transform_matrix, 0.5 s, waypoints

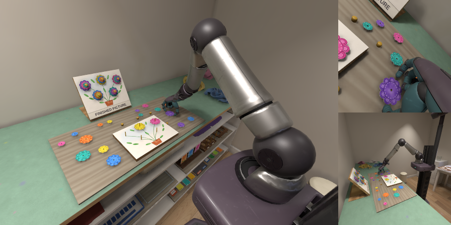R 641 -75 22, -3 -1 -100, 92 38 -3, 41, tips 15 8 118, 15 86 119, 6 44 74, -10 40 66, -21 39 59. Base. Camera -3 366 542, 69 -47 -56, -51 -86 9
matrix: -0.385 0.923 -0.025 0.641 0.923 0.385 -0.010 -0.075 0.000 -0.027 -1.000 0.022; gripper: 0.041; thumb: 0.015 0.008 0.118; index: 0.015 0.086 0.119; middle: 0.006 0.044 0.074; ring: -0.010 0.040 0.066; little: -0.021 0.039 0.059
base: 0.000 0.000 0.000

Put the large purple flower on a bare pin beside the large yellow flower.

matrix: -0.384 0.923 -0.023 0.641 0.923 0.384 -0.010 -0.075 0.000 -0.025 -1.000 0.012; gripper: 0.036; thumb: 0.015 0.012 0.110; index: 0.015 0.081 0.112
